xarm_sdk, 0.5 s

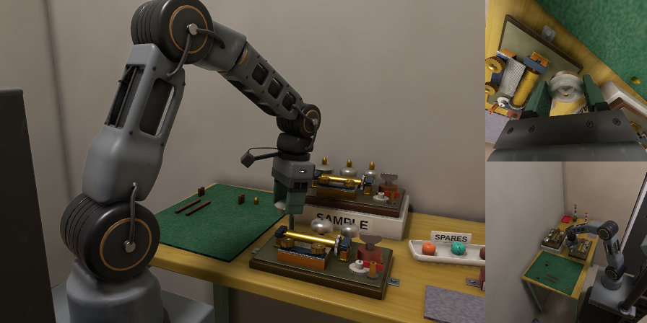R 441 -135 954, -7 8 -99, 69 72 1, 54. Base. Camera -324 -426 1261, 86 45 -25, 46 -89 -1
arm.set_servo_cartesian([441.2, -134.8, 953.5, 179.6, -6.0, 136.4])
arm.set_gripper_position(490)
base.move(0.0, 0.0, 0.0)

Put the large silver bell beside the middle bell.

arm.set_servo_cartesian([439.2, -147.0, 944.1, 179.9, -5.8, 136.4])
arm.set_gripper_position(437)
